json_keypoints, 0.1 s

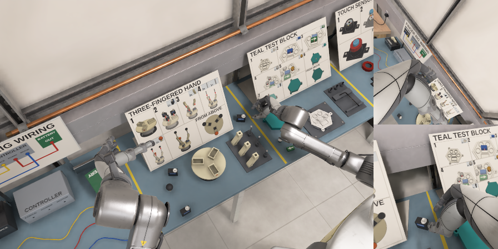R 693 -253 78, 44 50 -75, 75 -66 0, 17, tips 15 28 134, 17 74 136, 7 47 81, -11 43 72. L 582 341 629, 41 -83 -38, -71 -55 44, 104, tips 9 10 133, 25 -112 135, 7 -113 135, -11 -113 131. Camera 131 446 1407, 44 -27 -85, -59 -81 -5
{"right": {"points": [639.9, -312.7, 167.9, 679.4, -241.0, 78.2, 706.8, -265.4, 78.3], "thumb": [14.8, 27.7, 134.2], "index": [16.7, 73.9, 135.8], "middle": [6.7, 47.3, 80.7], "ring": [-10.7, 43.0, 71.6]}, "left": {"points": [533.1, 441.0, 675.0, 537.9, 307.4, 656.4, 626.1, 375.3, 602.4], "thumb": [8.8, 9.9, 133.1], "index": [24.9, -112.5, 134.8], "middle": [6.5, -112.5, 135.3], "ring": [-11.4, -113.2, 131.3]}}

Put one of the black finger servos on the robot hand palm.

{"right": {"points": [646.8, -306.0, 156.5, 686.7, -234.6, 66.7, 714.2, -259.2, 67.0], "thumb": [14.6, 27.2, 134.1], "index": [16.6, 74.0, 135.8], "middle": [6.6, 47.3, 80.7]}, "left": {"points": [532.9, 441.2, 674.9, 537.7, 307.6, 656.3, 626.0, 375.6, 602.4]}}
